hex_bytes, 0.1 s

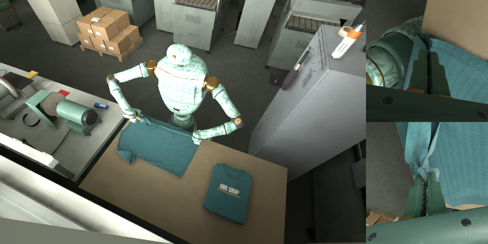R -340 1176 882, 18 88 43, -34 47 -82, 4. L 164 1226 717, 18 88 44, -33 47 -82, 3. Base. Camera 1283, 2 81 58, 100 -2 0

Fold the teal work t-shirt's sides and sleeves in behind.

8037F87FF800800800F268037FB7FE800800800FA280D803800
